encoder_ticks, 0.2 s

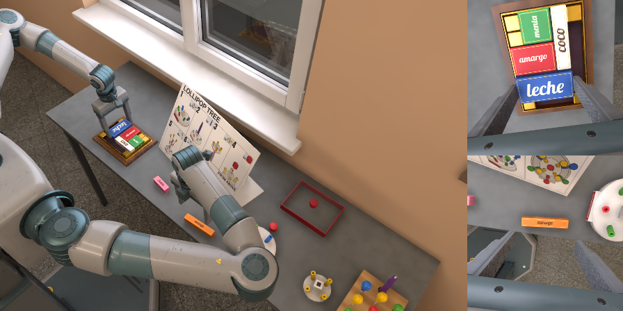R joints 89 66 -86 140 -88 92 -105, 400 -304 139, 0 0 -100, -1 -100 0, 103. L joints 102 45 -119 120 86 -68 -16, 514 228 50, 1 0 -100, -100 1 -1, 94. Torso joints 653. Base. Camera 11 -771 1208, 47 38 -80, 64 -77 1
3056,2801,1071,3645,1041,3097,852,103,3204,2554,695,3415,3030,1278,1861,94,653,0,0,2048

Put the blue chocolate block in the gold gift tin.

3055,2801,1071,3646,1041,3097,852,103,3196,2553,693,3414,3020,1282,1864,80,653,0,0,2048
